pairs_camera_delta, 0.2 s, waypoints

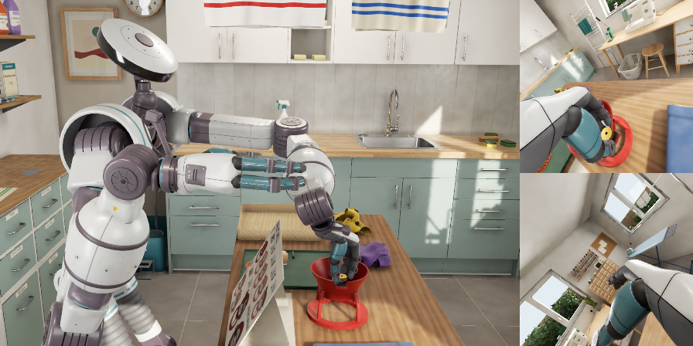R 25 -14 906, 87 -6 50, 50 20 -84, 119, tips 21 -14 152, 30 130 154, 6 130 155. L 228 281 1405, -2 97 26, -68 18 -71, 29, tips 21 -33 153, 33 -83 154, 9 -83 154. Base. Camera 1612, 1 -97 -26

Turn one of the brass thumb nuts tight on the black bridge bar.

R: position x=+0 y=+0 z=+0 rotation rx=+0.1 ry=+0.2 rz=-0.2 | L: position x=-1 y=+0 z=+1 rotation rx=+0.0 ry=+4.0 rz=+1.1 grip=-11 thumb thumb_x=+0 thumb_y=-5 thumb_z=+0 index index_x=+0 index_y=+5 index_z=+0 middle middle_x=+0 middle_y=+7 middle_z=+0 | base forward=+0 left=+0 turn_left=+0.0
